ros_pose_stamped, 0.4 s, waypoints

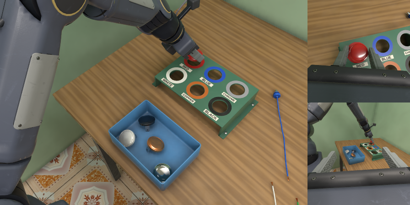R 369 -81 293, 6 99 -9, 98 -4 21, 110. L 577 501 95, 59 5 -81, 8 -100 0, 47. Camera 280 11 656, 17 54 -82, 93 -36 -4
right_pose: {position: {x: 0.3692, y: -0.0814, z: 0.2931}, orientation: {x: -0.481, y: -0.560, z: -0.537, w: 0.408}}
right_gripper: {position: 0.1100}
left_pose: {position: {x: 0.5768, y: 0.5007, z: 0.0949}, orientation: {x: -0.950, y: -0.037, z: -0.309, w: 0.012}}
left_gripper: {position: 0.0468}

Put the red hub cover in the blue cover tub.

right_pose: {position: {x: 0.3683, y: -0.0823, z: 0.2930}, orientation: {x: -0.481, y: -0.560, z: -0.538, w: 0.408}}
left_pose: {position: {x: 0.5312, y: 0.4334, z: 0.1412}, orientation: {x: -0.948, y: -0.033, z: -0.317, w: 0.011}}
left_gripper: {position: 0.0404}
